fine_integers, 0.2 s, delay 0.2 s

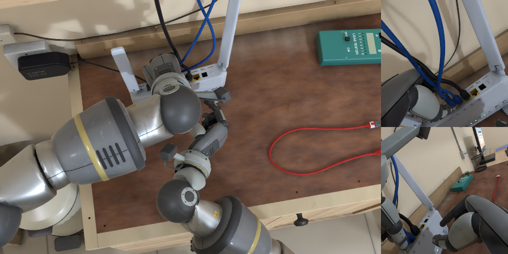R 653 -182 89, 91 14 -39, 15 -99 0, 8, tips 13 24 105, 13 54 106, 6 36 62, -8 34 55, -18 33 50. L 709 -140 104, 11 -7 -99, -98 -16 -10, 0, tips 9 -32 104, 14 -46 105, 5 -38 53, -8 -36 47, -18 -35 42. Camera 366 -114 916, 29 -5 -96, -17 -99 0
65293,-18174,8858,-25400,-1837,-16889,829,1254,2429,10487,1303,5402,10588,564,3636,6195,-833,3400,5535,-1814,3290,4981,70852,-14003,10444,-23723,20165,-2025,0,938,-3182,10394,1405,-4632,10547,523,-3776,5300,-829,-3557,4721,-1839,-3524,4249

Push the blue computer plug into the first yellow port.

65299,-18184,8840,-25400,-1835,-16885,762,1322,2482,10465,1298,5376,10535,560,3644,6142,-834,3401,5468,-1797,3291,4987,70900,-14025,10142,-23946,20327,-1640,0,1539,-5682,9194,1905,-2032,9147,522,-3774,5285,-836,-3568,4715,-1794,-3482,4276
